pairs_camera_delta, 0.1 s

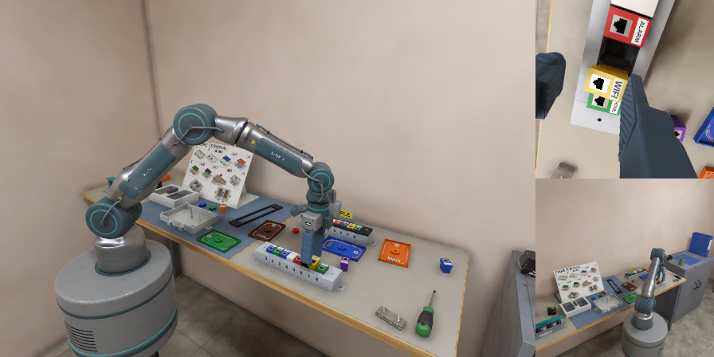R 150 231 920, 0 95 32, 58 -26 77, 52. Base. Camera 597, 0 -95 -32

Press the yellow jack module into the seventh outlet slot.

position x=-10 y=+8 z=-11 rotation rx=+0.1 ry=+0.0 rz=+0.0 | base forward=+0 left=+0 turn_left=+0.0
